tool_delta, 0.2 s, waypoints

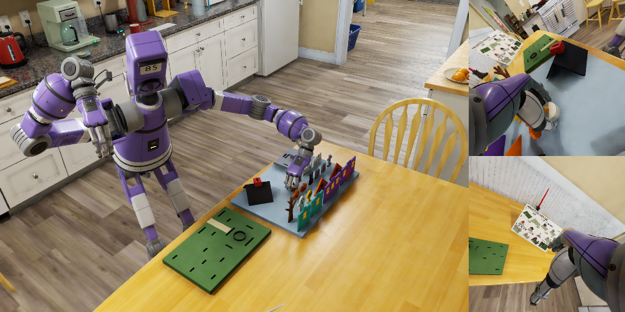R -415 615 1026, 0 100 0, 43 0 -90, 96, tips 15 -12 123, 21 106 124, 4 106 125, -13 107 122. L 195 1074 1369, -1 100 -1, 62 2 78, 39, tips 15 -19 124, 24 -72 126, 6 -73 125, -10 -40 66. Base. Camera 1111, -3 55 83, 100 5 0

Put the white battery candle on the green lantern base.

L500500500500500500492t500496500i500506500m500505500r500500500 B500500500
